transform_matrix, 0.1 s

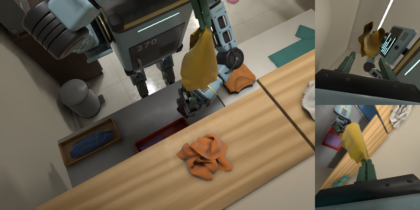R 351 7 695, 58 9 -81, 44 80 41, 2. L 371 -15 399, 0 -4 100, -98 17 0, 65. Base. Camera 610 -234 1045, -35 13 -93, 47 88 -6
right matrix: -0.686 0.445 0.576 0.351 0.596 0.797 0.094 0.007 -0.417 0.408 -0.812 0.695; gripper: 0.002
left matrix: 0.175 -0.985 -0.004 0.371 0.984 0.175 -0.038 -0.015 0.038 0.002 0.999 0.399; gripper: 0.065
base: 0.000 0.000 0.000

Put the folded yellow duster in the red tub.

right matrix: -0.686 0.444 0.576 0.351 0.595 0.798 0.094 0.007 -0.418 0.408 -0.812 0.696; gripper: 0.003
left matrix: 0.201 -0.980 -0.005 0.376 0.979 0.201 -0.038 -0.015 0.038 0.002 0.999 0.412
